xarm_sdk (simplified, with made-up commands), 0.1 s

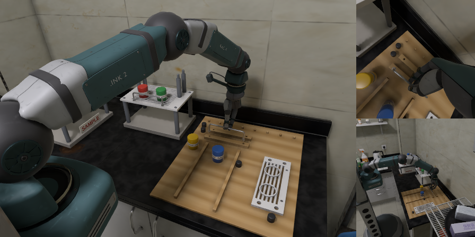R 621 -266 80, -59 12 -80, 78 -16 -60, 2, tips 15 38 124, 24 54 125, 7 55 125. Base. Camera -147 -313 601, 81 24 -53, 25 -97 -6
arm.set_servo_cartesian([620.9, -266.4, 80.5, -143.1, 0.0, 78.3])
arm.set_gripper_position(16)
arm.move_thumb(15.1, 37.5, 124.3)
arm.move_index(24.3, 53.9, 125.5)
arm.move_middle(6.8, 54.9, 125.2)
base.move(0.0, 0.0, 0.0)

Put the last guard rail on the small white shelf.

arm.set_servo_cartesian([608.3, -279.5, 82.1, -142.5, 0.0, 72.6])
arm.set_gripper_position(0)
arm.move_thumb(15.9, 44.4, 122.3)
arm.move_index(23.2, 49.8, 124.8)
arm.move_middle(5.8, 53.0, 123.8)
